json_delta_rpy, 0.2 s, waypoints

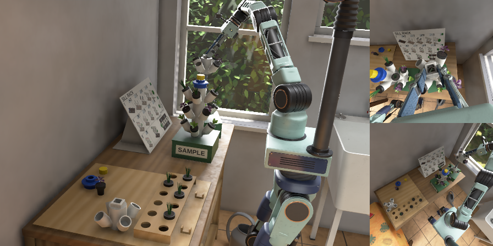R 431 -501 440, 55 17 -82, 29 -96 0, 35. Base. Camera 131 1395 790, 20 -91 -36, -97 -23 5

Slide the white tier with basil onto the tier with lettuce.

{"arm": {"position": {"x": 0.0, "y": 0.0, "z": -37.0}, "rotation": {"roll": -0.1, "pitch": 0.0, "yaw": 0.0}, "grip": 0.01}}
